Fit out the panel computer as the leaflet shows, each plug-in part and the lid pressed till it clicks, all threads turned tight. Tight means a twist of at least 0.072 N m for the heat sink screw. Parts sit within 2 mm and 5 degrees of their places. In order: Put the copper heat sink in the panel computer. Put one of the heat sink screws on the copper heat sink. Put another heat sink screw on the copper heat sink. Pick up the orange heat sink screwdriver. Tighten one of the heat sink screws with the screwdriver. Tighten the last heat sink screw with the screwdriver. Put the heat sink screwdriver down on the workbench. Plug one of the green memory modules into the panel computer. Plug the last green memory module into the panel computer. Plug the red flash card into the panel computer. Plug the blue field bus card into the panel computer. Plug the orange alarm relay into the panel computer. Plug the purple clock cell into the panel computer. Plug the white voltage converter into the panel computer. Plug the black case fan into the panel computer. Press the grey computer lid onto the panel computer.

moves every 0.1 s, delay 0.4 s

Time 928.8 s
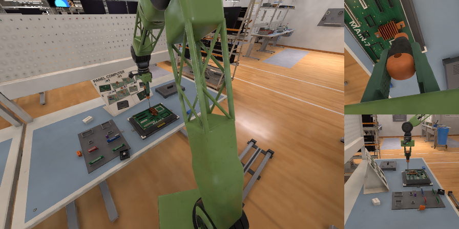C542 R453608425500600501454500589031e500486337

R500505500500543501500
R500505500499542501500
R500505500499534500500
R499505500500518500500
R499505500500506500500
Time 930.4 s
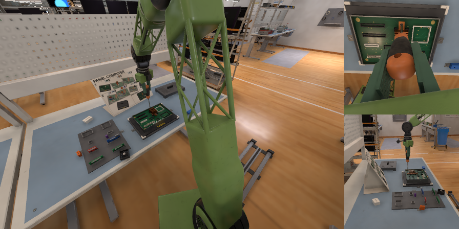C542 R453608425500600501549499587031e501486337

R500500499500459500500
R500500499500459500500
R500500500500459500500
R501500500499459500500
R501500500500459500500
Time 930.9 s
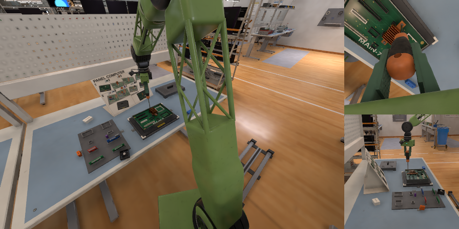C542 R453607425500600500475500597031e501486337

R500500500500459500500
R500500499500459500500
R500501500500459500500
R501500500500459500500
R501500500499459500500
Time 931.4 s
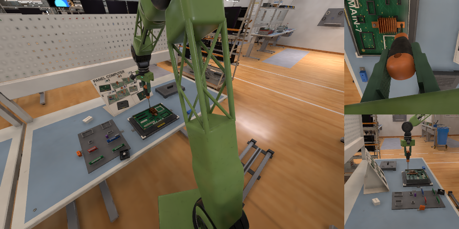C542 R453607425500600500414500552031e501486337

R500500500500459500500
R500500500500459500500
R500500500500459500500
R500500500500459500500
R500500500500459500500
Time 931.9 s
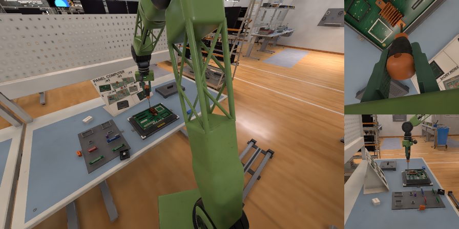C542 R454608425500600500403500477031e501486337

R500500501500459500500
R500500501500459500500
R500500500500459500500
R500500500500459500500
R500500501500459500500
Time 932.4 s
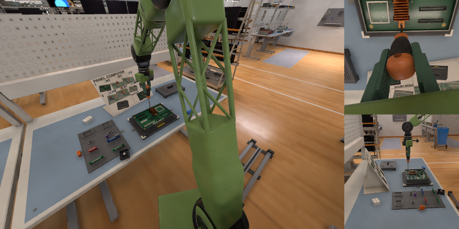C542 R454608425500600500446500416031e501486337

R500500501500459500500
R500500500500459500500
R499500500500459501500
R499501500500464500500
R499504500500480500500
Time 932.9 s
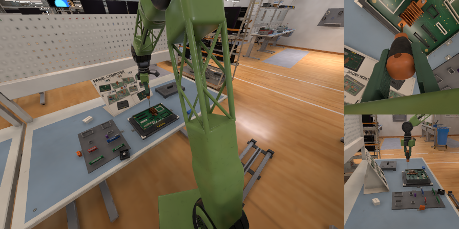C542 R454608425500600500520500402031e501486337

R500506500500496501500
R500507500500509501500
R500507500500514501500
R499507500500510500500
hold
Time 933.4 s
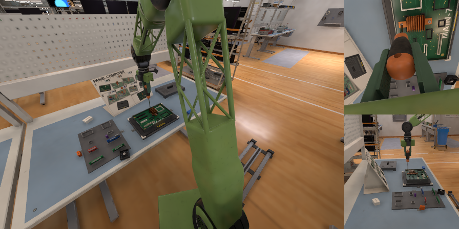C542 R454608425501600501574500433031e501486337

hold
hold
R500507501499515501500
R500507500500531501500
R500507500500537500500
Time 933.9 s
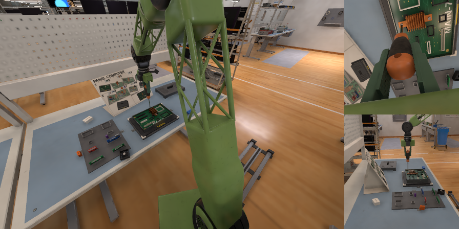C542 R454608425501600501565500424031e501486337

R500507500500537500500
R500507500500537501500
R500507500500537501500
R499507500500537500500
R499507500500538500500
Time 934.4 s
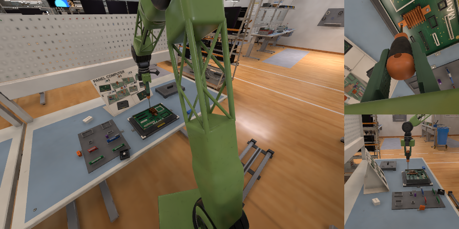C542 R454608425500600501535500406031e501486337

R500507499500538501500
R500507500500537501500
R500507500499537500500
R499507500499538500500
R499507500500538500500
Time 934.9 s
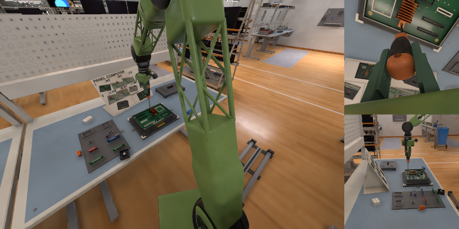C542 R454608425500600501469501405031e501486337

R499507499500537500500
R500506499500537500500
R500506500499537501500
R500506500499537500500
R499506500499537500500
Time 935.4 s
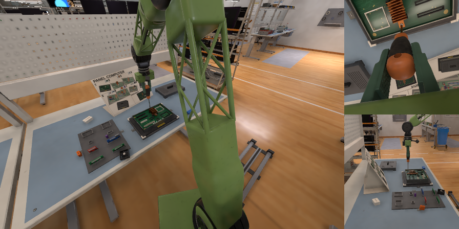C542 R454608425500600500416500446031e501486337

R499506499500537500500
R500506499499538501500
R500506500499538501500
R499506500499537500500
R499506500499537500500
